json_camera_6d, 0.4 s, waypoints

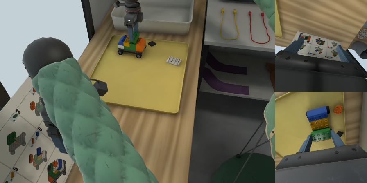R -19 -278 1186, 3 69 73, 32 -70 64, 62. L -156 88 601, 3 69 72, -20 71 -67, 110. Camera 780, -3 -69 -73
{"right": {"position": [-0.019, -0.278, 1.186], "rotation": [-0.948, -0.211, 0.237, 0.316, -0.697, 0.644], "gripper": 0.062}, "left": {"position": [-0.156, 0.088, 0.601], "rotation": [0.980, 0.122, -0.155, -0.195, 0.714, -0.673], "gripper": 0.110}}

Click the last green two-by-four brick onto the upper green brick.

{"right": {"position": [-0.018, -0.274, 1.192], "rotation": [-0.948, -0.211, 0.237, 0.316, -0.696, 0.644], "gripper": 0.050}, "left": {"position": [-0.156, 0.088, 0.601], "rotation": [0.980, 0.122, -0.155, -0.195, 0.715, -0.672], "gripper": 0.110}}
